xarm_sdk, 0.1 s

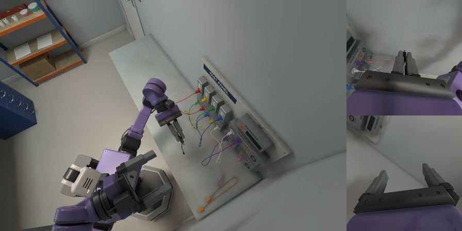R 406 62 784, 71 69 -16, -43 60 68, 94. L 406 231 583, 58 -64 -50, -74 -68 0, 10. Base. Camera 510 17 1235, -21 41 -89, 97 23 -12
right.set_servo_cartesian([405.8, 61.8, 784.1, 103.4, 46.0, 144.0])
right.set_gripper_position(850)
left.set_servo_cartesian([406.0, 231.0, 582.8, -180.0, -59.9, -47.5])
left.set_gripper_position(95)
base.move(0.0, 0.0, 0.0)

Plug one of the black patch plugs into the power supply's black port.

right.set_servo_cartesian([405.8, 61.7, 784.1, 103.4, 46.0, 144.0])
left.set_servo_cartesian([406.0, 231.0, 582.9, -180.0, -59.9, -47.5])
left.set_gripper_position(0)
